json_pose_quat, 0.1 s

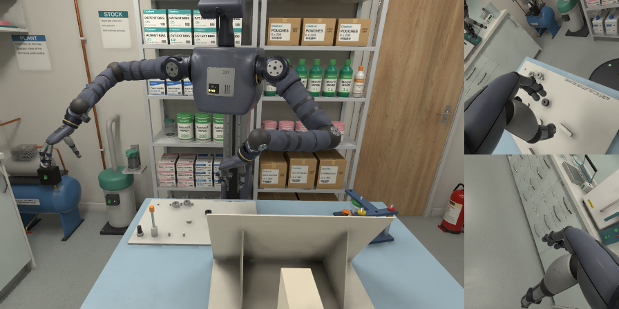R 475 -541 185, 0 0 -100, 91 -42 0, 96, tips 15 -12 123, 21 106 124, 4 106 125, -13 107 122, -28 104 102. L 359 140 141, 0 0 -100, 17 99 0, 51, tips 15 -14 124, 24 -80 126, 6 -80 125, -10 -40 66, -22 -39 60. Base. Camera 1217 436 615, -88 -31 -37, -33 94 1
{"right": {"position": [0.475, -0.541, 0.185], "rotation": [0.002, 0.844, 0.537, 0.000], "gripper": 0.096, "thumb": [0.015, -0.012, 0.123], "index": [0.021, 0.106, 0.124], "middle": [0.004, 0.106, 0.125], "ring": [-0.013, 0.107, 0.122], "little": [-0.028, 0.104, 0.102]}, "left": {"position": [0.359, 0.140, 0.141], "rotation": [0.001, 0.086, 0.996, -0.001], "gripper": 0.051, "thumb": [0.015, -0.014, 0.124], "index": [0.024, -0.080, 0.126], "middle": [0.006, -0.080, 0.125], "ring": [-0.010, -0.040, 0.066], "little": [-0.022, -0.039, 0.060]}, "base": [0.000, 0.000, 0.000]}

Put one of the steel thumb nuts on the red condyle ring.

{"right": {"rotation": [0.001, 0.844, 0.537, 0.000]}, "left": {"position": [0.358, 0.085, 0.126], "rotation": [0.001, 0.159, 0.987, -0.001], "thumb": [0.015, -0.013, 0.124], "little": [-0.021, -0.039, 0.060]}, "base": [0.000, 0.000, 0.001]}
